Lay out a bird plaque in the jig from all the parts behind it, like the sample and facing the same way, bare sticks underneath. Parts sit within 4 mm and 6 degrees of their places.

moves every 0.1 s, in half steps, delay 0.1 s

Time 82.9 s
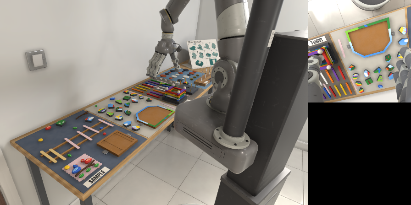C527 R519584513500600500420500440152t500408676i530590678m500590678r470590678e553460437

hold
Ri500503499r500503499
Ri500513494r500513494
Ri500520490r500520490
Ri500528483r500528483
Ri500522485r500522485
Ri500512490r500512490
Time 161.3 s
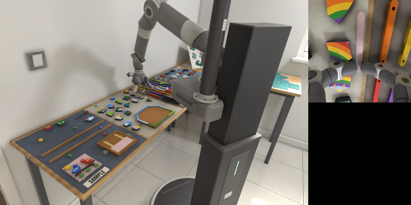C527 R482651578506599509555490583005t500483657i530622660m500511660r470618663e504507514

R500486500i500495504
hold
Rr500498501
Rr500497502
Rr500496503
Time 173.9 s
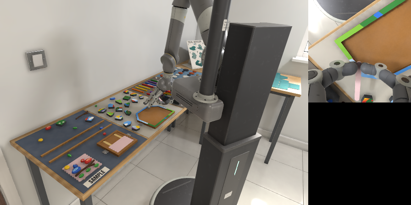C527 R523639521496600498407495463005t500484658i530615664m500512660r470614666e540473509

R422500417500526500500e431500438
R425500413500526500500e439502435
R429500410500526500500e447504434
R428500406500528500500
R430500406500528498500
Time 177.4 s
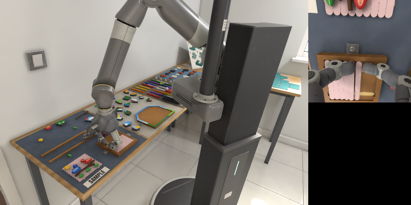C527 R454648430500600501417499555014t500479658i530616663m500516660r470615665e497491439

R506492523
R510492549503500504500t500502500i500503498m500502500r500503497
R515498570503500504500i500505497m500501500r500506495
R511504557503500504500i500506496
R504508526i500505496r500505496
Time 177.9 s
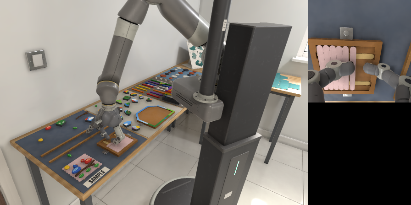C527 R456647440497600502417496555015t500479658i530619662m500517660r470615665e498488444

R502508502i500503497r500505496
R505504495r500505496
R507502495r500505495
R507500495t500499501
R507500495r500504497
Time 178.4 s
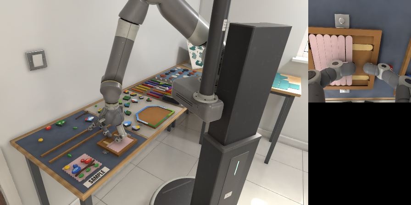C527 R457648443496600503417495555013t500481657i530624657m500517660r470621660e498488444

R505500495t500499502
R504498497
R502494498r500502498
R502488500t500499501
R502482500
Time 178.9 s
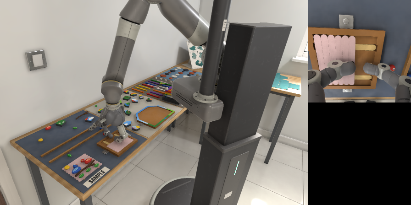C527 R458647442496600503417495555014t500480658i530624657m500517660r470625657e499487444

R502486500t500500499
R500494500
hold
hold
R502476502500504498500
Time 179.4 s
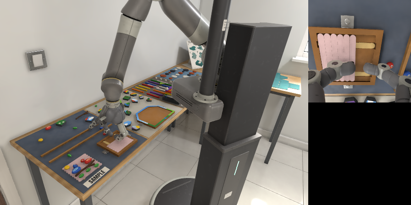C527 R459645442496600503417495555014t500480658i530624657m500517660r470625657e501485444

R505448505500506498500
R515424518500508498500
R525410532499512496500
R543414552501514494500
R558426570501514494500
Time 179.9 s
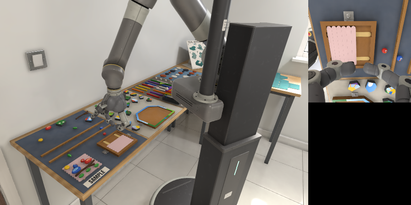C527 R462629445498600503421497561014t500480658i530624657m500517660r470625657e512474448

R568444582499514494500
R573462590499514492500
R576478593501514492500
R576488593501514494500
R580494593501514494500
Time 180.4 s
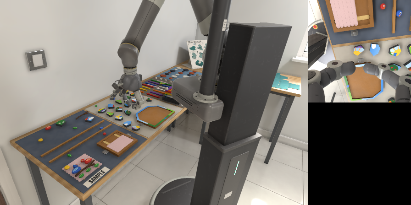C527 R478616466503600502429500570014t500480658i530624657m500517660r470625657e529462459

R580498594501514494500
R580500593499514494500
R583500590499514494500
R585500588501514494500
R587500585501514494500
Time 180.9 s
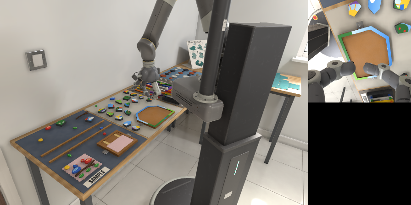C527 R503614494508600500440504580014t500480658i530624657m500517660r470625657e538459469

R588502583501514494500
R590502583501514494500
R594500580499514494500
R595500576499514494500
R597500574499512492500
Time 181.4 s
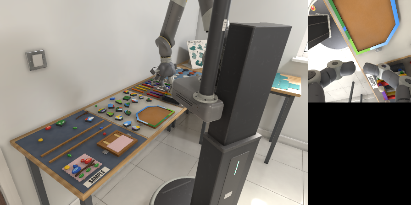C527 R528614517512599498452508587014t500480658i530624657m500517660r470625657e544459479

R599500571499512492500
R600500569501514494500
R604502566501514494500e507512541
R606504564499514494500e504518550
R603510562499514494500
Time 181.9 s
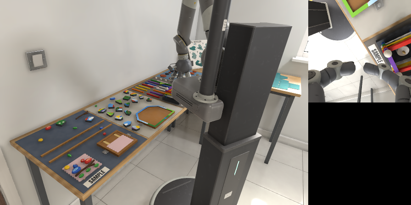C527 R556615536516599494464511593014t500480658i530624657m500517660r470625657e548461491

R601524563499512494500
R594540558499512494500
R572566545499512494500
R545584529499512496500
R520578513
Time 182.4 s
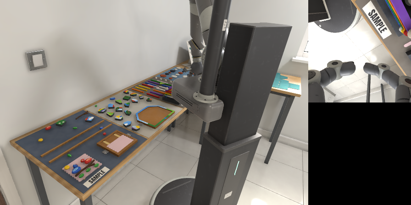C527 R582624552519597489477515596014t500480658i530624657m500517660r470625657e551471513

R505560503
R498532498
hold
R498500500
hold
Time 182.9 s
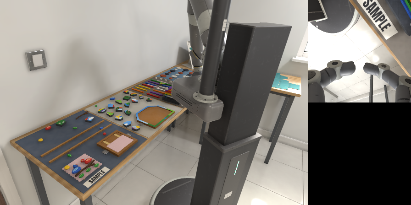C527 R585637553520597488480516597014t500480658i530624657m500517660r470625657e550481525

R498504500
R498518502
R498534502
R498534502
R500522500
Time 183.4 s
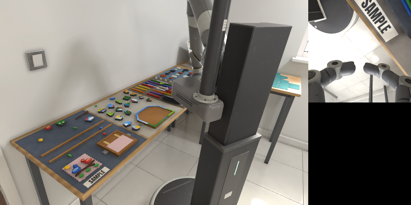C527 R585642554520597489480515597014t500480658i530624657m500517660r470625657e550484527

R500512500500500500500
R502508500
R509504492
R520500485
R535500476
